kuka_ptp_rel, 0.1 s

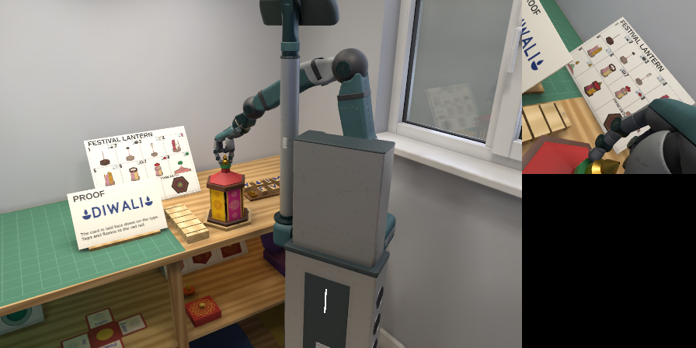R joints -88 2 118 20 0, 65 498 237, 0 4 -100, 4 100 4, 1, tips 1 36 124, 29 58 124, 7 45 69. Torso joints 568. Base. Camera -1044 -347 729, 79 49 -37, 53 -85 -1

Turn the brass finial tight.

GRIP(0.0)
SET_index({index_x -0.9, index_y 1.3, index_z 0.5})
